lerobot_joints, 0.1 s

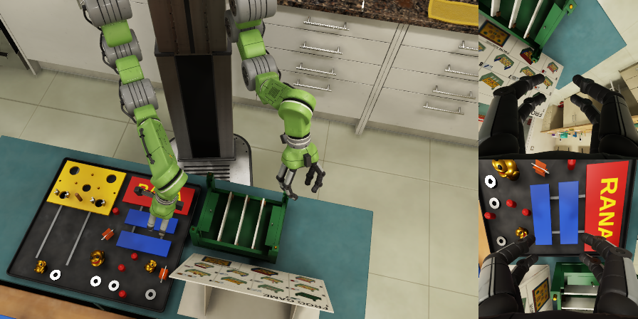R joints -20 3 61 38 118 133 -16, 534 -85 139, 1 -23 -97, -96 26 -7, 70, tips 19 -43 146, 18 43 147, -18 44 146, -18 -43 146. L joints 16 -26 88 66 135 128 52, 528 322 301, 42 11 -90, -37 93 -6, 43, tips 18 30 146, 18 -29 146, -18 -30 146, -18 29 146. Torso joints 765. Base. Camera 1058 139 1363, -51 1 -86, 3 100 0
{"right_j1.pos": -20.5, "right_j2.pos": 2.7, "right_j3.pos": 60.8, "right_j4.pos": 37.9, "right_j5.pos": 118.1, "right_j6.pos": 133.1, "right_j7.pos": -15.9, "right_grip.pos": 56, "right_thumb_x.pos": 18.7, "right_thumb_y.pos": -43.0, "right_thumb_z.pos": 146.3, "right_index_x.pos": 18.4, "right_index_y.pos": 43.4, "right_index_z.pos": 146.7, "right_middle_x.pos": -18.4, "right_middle_y.pos": 43.8, "right_middle_z.pos": 146.5, "right_ring_x.pos": -18.4, "right_ring_y.pos": -43.4, "right_ring_z.pos": 146.5, "left_j1.pos": 15.8, "left_j2.pos": -26.4, "left_j3.pos": 87.7, "left_j4.pos": 66.3, "left_j5.pos": 135.0, "left_j6.pos": 127.6, "left_j7.pos": 51.6, "left_grip.pos": 34, "left_thumb_x.pos": 18.5, "left_thumb_y.pos": 29.8, "left_thumb_z.pos": 146.4, "left_index_x.pos": 18.4, "left_index_y.pos": -29.4, "left_index_z.pos": 146.4, "left_middle_x.pos": -18.4, "left_middle_y.pos": -29.5, "left_middle_z.pos": 146.4, "left_ring_x.pos": -18.4, "left_ring_y.pos": 29.3, "left_ring_z.pos": 146.1, "t1.pos": 764.9, "forward.pos": 0.0, "left.pos": 0.0, "turn_left.pos": 0.0}

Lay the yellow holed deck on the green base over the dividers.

{"right_j1.pos": -16.3, "right_j2.pos": 0.0, "right_j3.pos": 58.1, "right_j4.pos": 44.0, "right_j5.pos": 116.3, "right_j6.pos": 133.4, "right_j7.pos": -0.1, "right_grip.pos": 56, "right_thumb_x.pos": 18.7, "right_thumb_y.pos": -43.2, "right_thumb_z.pos": 146.3, "right_index_x.pos": 18.4, "right_index_y.pos": 43.6, "right_index_z.pos": 146.7, "right_middle_x.pos": -18.4, "right_middle_y.pos": 44.3, "right_middle_z.pos": 146.5, "right_ring_x.pos": -18.4, "right_ring_y.pos": -43.8, "right_ring_z.pos": 146.5, "left_j1.pos": 15.8, "left_j2.pos": -26.3, "left_j3.pos": 87.7, "left_j4.pos": 66.2, "left_j5.pos": 135.0, "left_j6.pos": 127.6, "left_j7.pos": 51.6, "left_grip.pos": 34, "left_thumb_x.pos": 18.4, "left_thumb_y.pos": 29.0, "left_thumb_z.pos": 146.3, "left_index_x.pos": 18.4, "left_index_y.pos": -29.5, "left_index_z.pos": 146.4, "left_middle_x.pos": -18.4, "left_middle_y.pos": -29.7, "left_middle_z.pos": 146.4, "left_ring_x.pos": -18.4, "left_ring_y.pos": 29.4, "left_ring_z.pos": 146.1, "t1.pos": 764.8, "forward.pos": 0.0, "left.pos": 0.0, "turn_left.pos": 0.0}
